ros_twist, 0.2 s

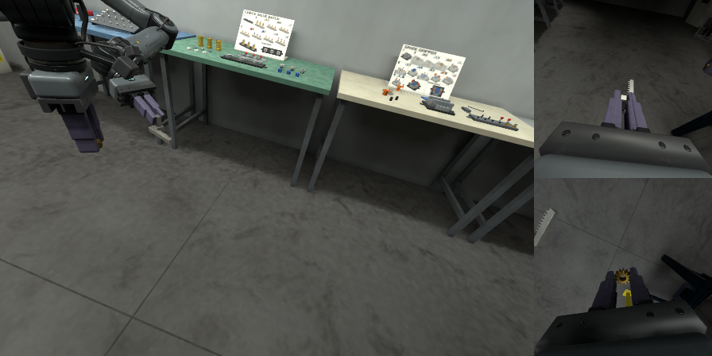R 556 -327 985, 0 0 -100, 49 -87 0, 26. L 549 -121 943, 82 -39 -42, -43 -90 0, 12. Base. Camera 897 -619 1232, -5 78 -63, 97 18 16

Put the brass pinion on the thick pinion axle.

right_twist: {linear: {x: 0.000, y: 0.000, z: 0.062}, angular: {x: 0.00, y: 0.00, z: 0.00}}
right_gripper: {position: 0.000}
left_twist: {linear: {x: 0.000, y: 0.000, z: 0.065}, angular: {x: 0.00, y: 0.00, z: 0.00}}
left_gripper: {position: 0.000}
cmd_vel: {linear: {x: 0.000, y: 0.000}, angular: {z: 0.00}}
